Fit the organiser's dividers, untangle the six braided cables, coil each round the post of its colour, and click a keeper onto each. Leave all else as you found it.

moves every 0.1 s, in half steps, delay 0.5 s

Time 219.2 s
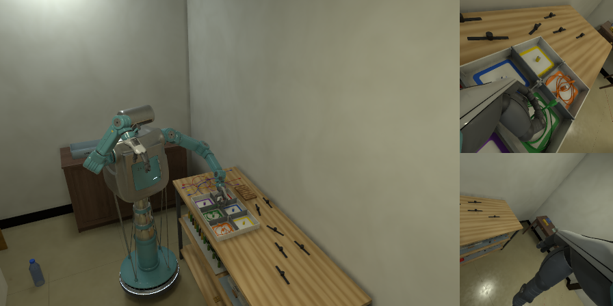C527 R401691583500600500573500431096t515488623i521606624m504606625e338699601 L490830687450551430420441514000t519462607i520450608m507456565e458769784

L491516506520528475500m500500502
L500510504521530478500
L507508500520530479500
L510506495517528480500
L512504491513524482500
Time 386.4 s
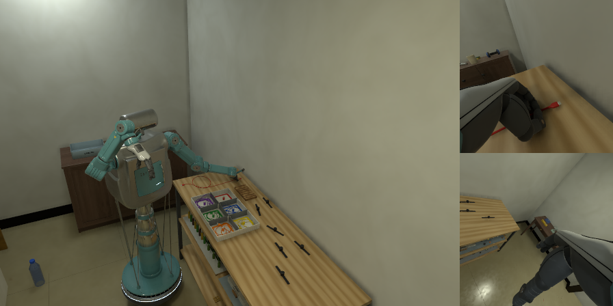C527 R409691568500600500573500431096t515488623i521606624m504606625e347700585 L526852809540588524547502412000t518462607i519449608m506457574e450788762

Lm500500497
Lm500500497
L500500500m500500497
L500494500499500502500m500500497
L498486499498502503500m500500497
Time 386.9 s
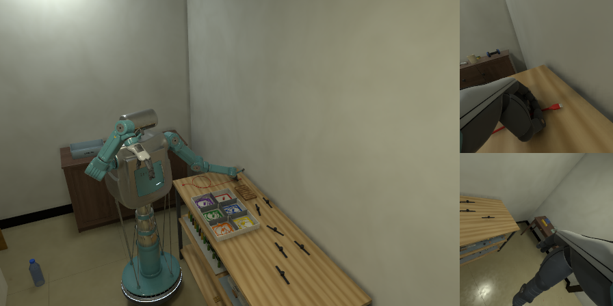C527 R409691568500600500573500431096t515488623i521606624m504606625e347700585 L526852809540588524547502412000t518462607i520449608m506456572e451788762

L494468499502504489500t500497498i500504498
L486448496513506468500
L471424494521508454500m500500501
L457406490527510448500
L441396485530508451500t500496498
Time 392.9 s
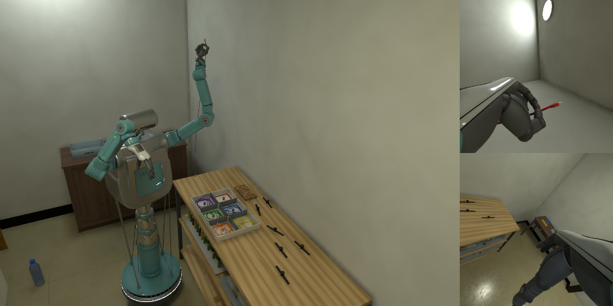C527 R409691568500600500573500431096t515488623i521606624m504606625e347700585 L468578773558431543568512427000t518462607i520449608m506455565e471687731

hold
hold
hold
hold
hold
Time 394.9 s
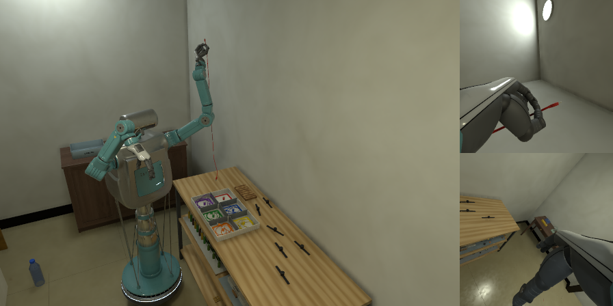C527 R409691568500600500573500431096t515488623i521606624m504606625e347700585 L468578773558431543568512427000t518462607i520449608m506455565e471687731

B449517501
Lt500496498i500504498 B448517501
Li500503498m500500502 B453516500
B463512500
Lm500501502 B477508500
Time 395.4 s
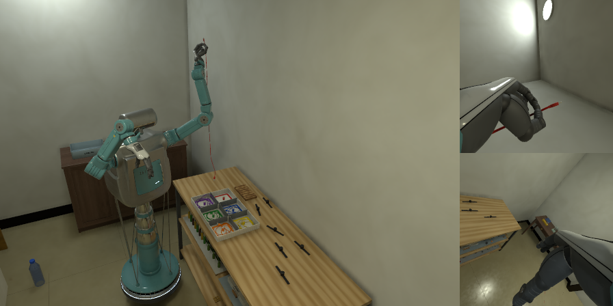C527 R404692577500600500573501432096t515488623i521606624m504606625e342700595 L463578782558431543568512428000t518462607i520449608m506455565e465687741

Lm500501502
hold
hold
hold
hold
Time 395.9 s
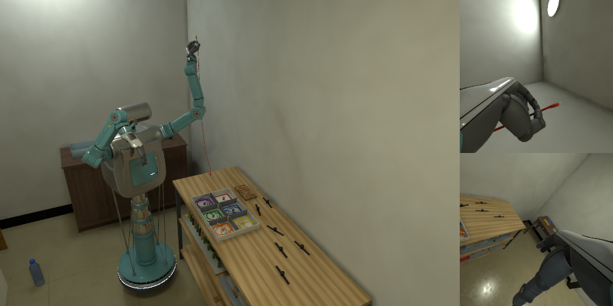C527 R392691600500600500573500432096t515488623i521606624m504606625e330700616 L451578806558431543568511428000t518462607i519449608m506456566e454687762

hold
hold
hold
hold
hold
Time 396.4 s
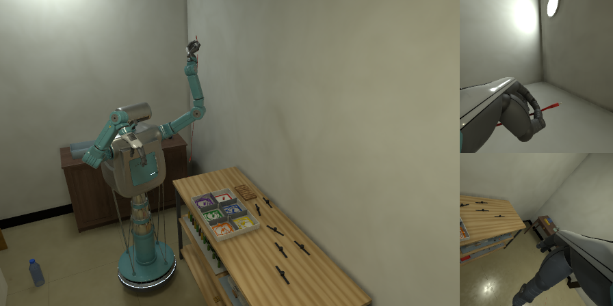C527 R393692598500600500573500432096t515488623i521606624m504606625e331700616 L452578803558431543568512428000t518462607i519449608m506457568e454687762

hold
hold
hold
hold
L502500497500502500500
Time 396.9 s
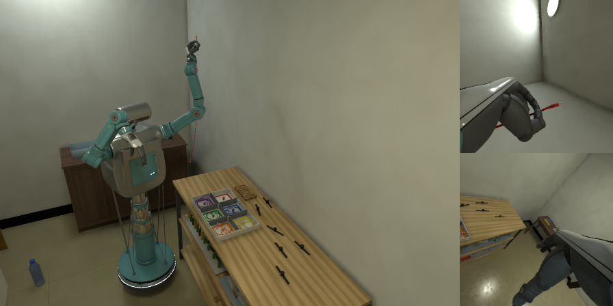C527 R393691599500600500573500432096t515488623i521606624m504606625e331700616 L452578804558431543568512428000t518462607i519449608m506457568e454687762

L507500493497506501500
L514500481496514502500
L520500472495518504500
L527500460492524505500
L535500454491528506500
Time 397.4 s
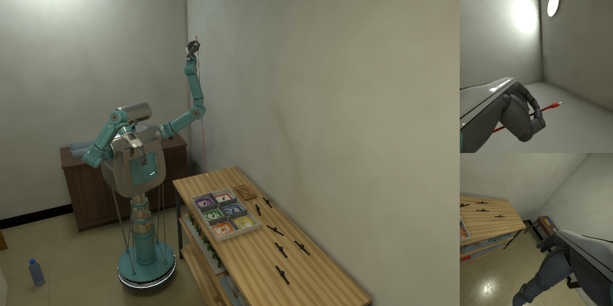C527 R393691599500600500573500432096t515488623i521606624m504606625e331700616 L451578804558431543568512428000t518462607i519449608m506457568e454687762

L541500445493532507500
L546500437493534507500
L551500433493536507500
L551500433495536509500
L551502433498538508500
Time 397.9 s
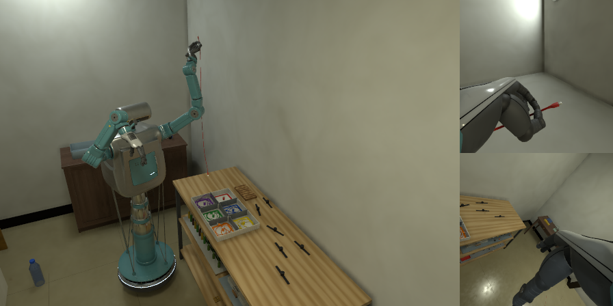C527 R393691599500600500573500432096t515488623i521606624m504606625e331700616 L457579797566434537556509418000t518462607i519449608m506457568e452685757

L553502434499538509500
L554500432500538507500
L552500431501536506500e491496492
L551500433502536504500e499498502
L553502436504534505500
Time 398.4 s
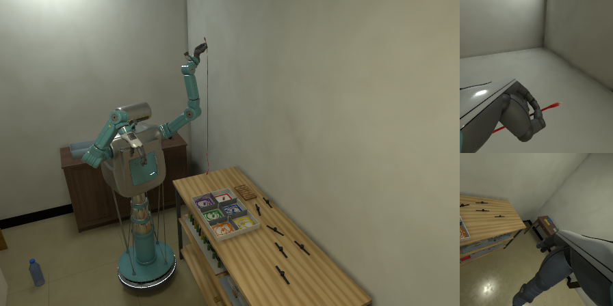C527 R393691599500600500573500432096t515488623i521606624m504606625e330700616 L470579780578440518527507404000t518462607i519449608m506457568e447683746

L551500435505532503500
L552500431504532500500
L552500431503530499500
L550502434504528498500
L545502443504526498500
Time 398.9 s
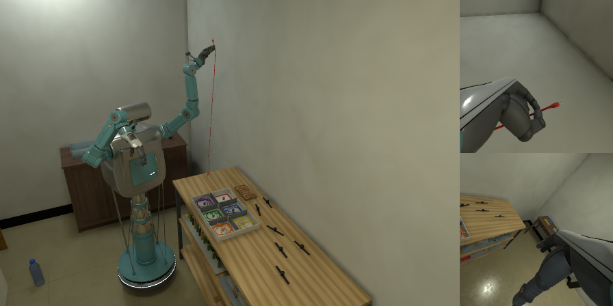C527 R393691599500600500573500432096t515488623i521606624m504606625e331700616 L484579762583445490494509401000t518462607i519449608m506457568e444682742

L539500451504524498500
L531500461501522498500
L524500468501520498500
L516500477502518497500
L510500487499514497500
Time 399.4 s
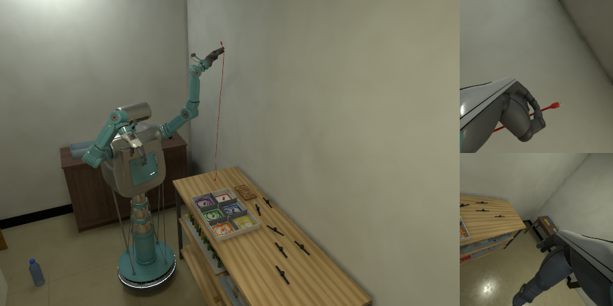C527 R393691599500600500573500432096t515488623i521606624m504606625e330700616 L499580742576445465466513407000t518462607i519449608m506457568e442681740

hold
L503500499500502500500
hold
hold
hold
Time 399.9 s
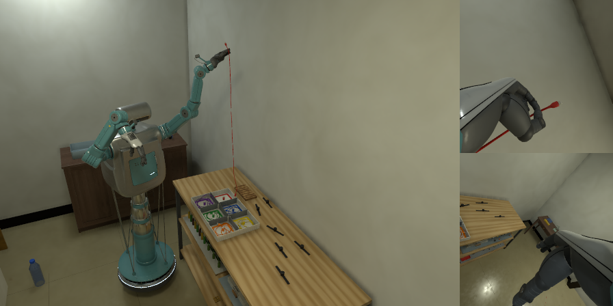C527 R393691599500600500573500432096t515488623i521606624m504606625e330700616 L504580734568444453452514414000t518462607i519449608m506457568e442680741

hold
hold
hold
hold
hold
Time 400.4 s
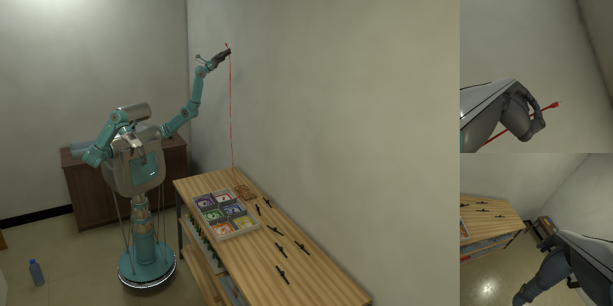C527 R393691599500600500573500432096t515488623i521606624m504606625e330700616 L505580734567444452450514414000t518462607i519449608m506457568e442681741

hold
hold
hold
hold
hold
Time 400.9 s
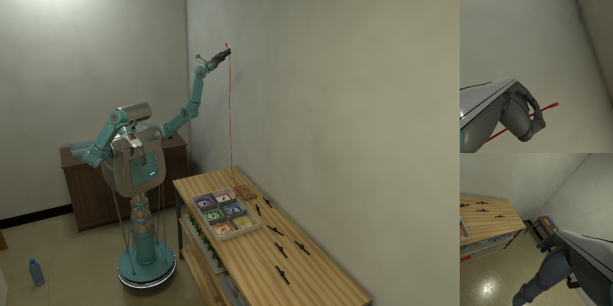C527 R393691599500600500573500432096t515488623i521606624m504606625e330700616 L505580734567444452450514414000t518462607i519449608m506457568e442681741

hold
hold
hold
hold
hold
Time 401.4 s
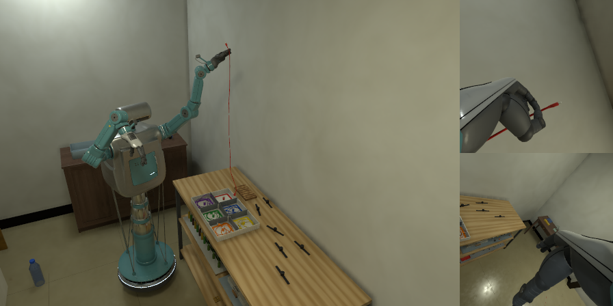C527 R393691599500600500573500432096t515488623i521606624m504606625e330700616 L505580734567444452450514414000t518462607i519449608m506457568e442681741

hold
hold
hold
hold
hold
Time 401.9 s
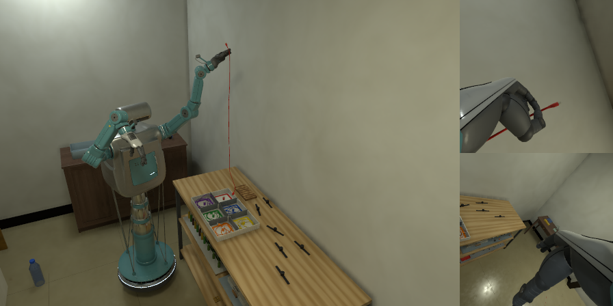C527 R393691599500600500573500432096t515488623i521606624m504606625e330700616 L505580734567444452450514414000t518462607i519449608m506457568e442681741

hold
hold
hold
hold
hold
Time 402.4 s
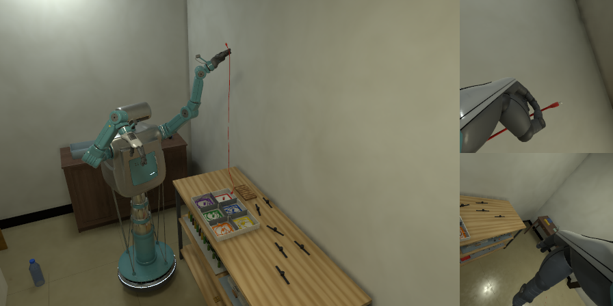C527 R393691599500600500573500432096t515488623i521606624m504606625e330700616 L505580734567444452450514414000t518462607i519449608m506457568e442681741

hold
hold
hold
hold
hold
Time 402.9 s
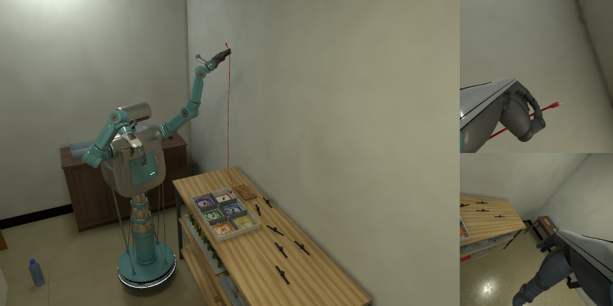C527 R393691599500600500573500432096t515488623i521606624m504606625e330700616 L505580734567444452450514414000t518462607i519449608m506457568e442681741

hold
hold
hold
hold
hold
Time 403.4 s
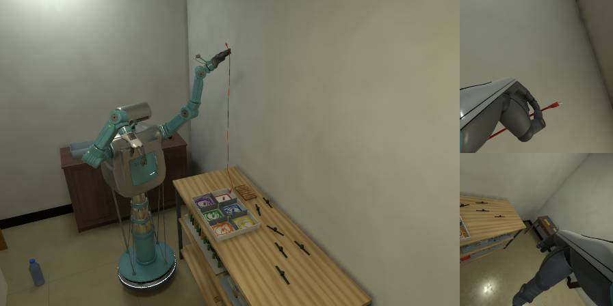C527 R393691599500600500573500432096t515488623i521606624m504606625e330700616 L505580734567444452450514414000t518462607i519449608m506457568e442681741

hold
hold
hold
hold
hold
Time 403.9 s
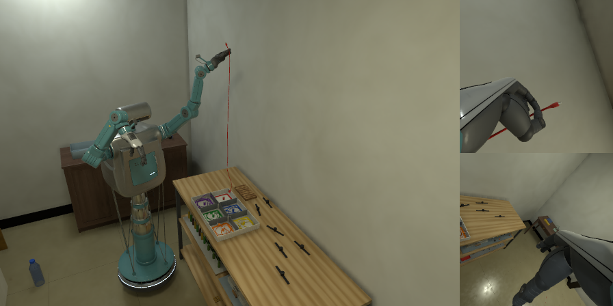C527 R393691599500600500573500432096t515488623i521606624m504606625e330700616 L505580734567444452450514414000t518462607i519449608m506457568e442681741

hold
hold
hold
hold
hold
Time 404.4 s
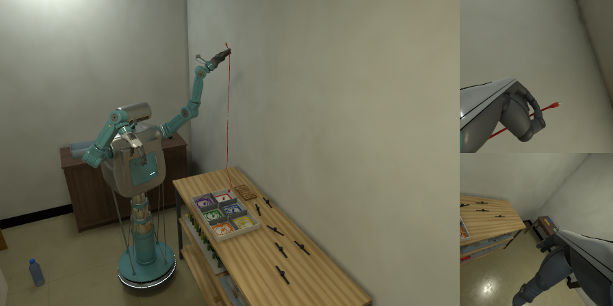C527 R393691599500600500573500432096t515488623i521606624m504606625e330700616 L505580734567444452450514414000t518462607i519449608m506457568e442681741

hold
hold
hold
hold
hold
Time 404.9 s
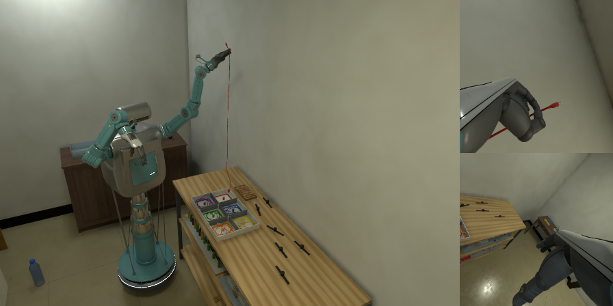C527 R393691599500600500573500432096t515488623i521606624m504606625e330700616 L505580734567444452450514414000t518462607i519449608m506457568e442681741

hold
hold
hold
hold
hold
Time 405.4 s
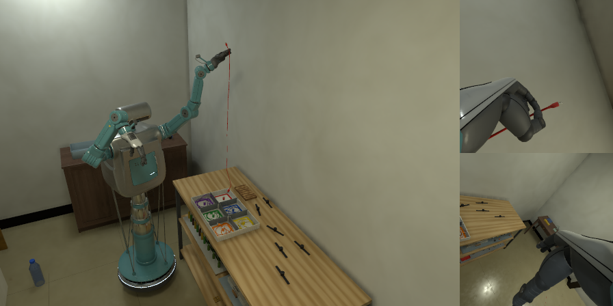C527 R393691599500600500573500432096t515488623i521606624m504606625e330700616 L505580734567444452450514414000t518462607i519449608m506457568e442681741

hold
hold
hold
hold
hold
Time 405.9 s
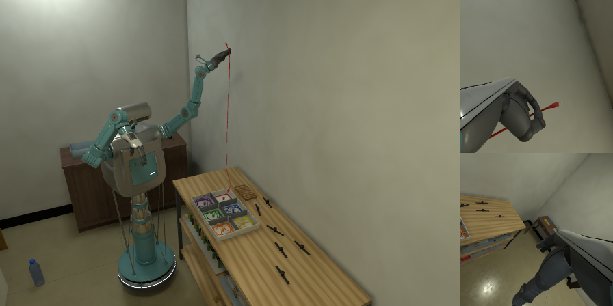C527 R393691599500600500573500432096t515488623i521606624m504606625e330700616 L505580734567444452450514414000t518462607i519449608m506457568e442681741

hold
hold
L497500505
L496500510
L495502516
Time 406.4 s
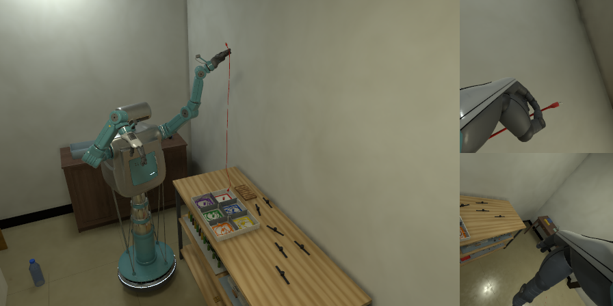C527 R393691599500600500573500432096t515488623i521606624m504606625e330700616 L505580734567444452450514414000t518462607i519449608m506457568e442681741

L494502517
L493502519
L493500519
L493500519
L493502519
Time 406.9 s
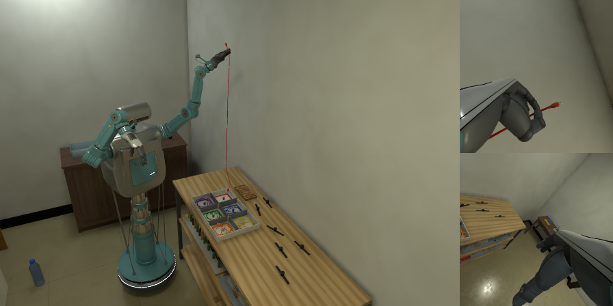C527 R393691599500600500573500432096t515488623i521606624m504606625e330700616 L504580735567444452450514414000t518462607i519449608m506457568e442681741

L493502519
L493500519
L494500517
L493500519
L493502519
